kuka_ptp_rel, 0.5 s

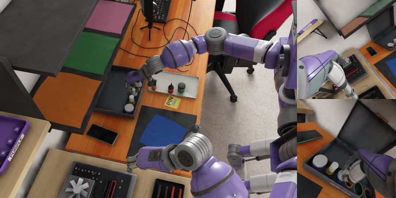R joints 108 29 -91 64 -125 50 -132, 706 -161 73, 0 0 -100, 100 0 0, 10, tips 15 34 124, 24 59 125, 7 58 125, -10 43 56. L joints 134 73 -75 111 81 -86 37, 509 315 362, 0 0 -100, -100 0 0, 96, tips 15 12 123, 21 -106 124, 4 -106 125, -13 -107 122. Torso joints 368. Base. Camera 447 596 1128, 14 -56 -82, -97 -22 -1

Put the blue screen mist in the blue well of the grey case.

R: GRIP(16.7)
R: SET_thumb({thumb_x -0.1, thumb_y -13.2, thumb_z 3.1})
R: SET_index({index_x 1.4, index_y 7.7, index_z 1.9})
R: SET_middle({middle_x 0.4, middle_y 10.1, middle_z 2.4})
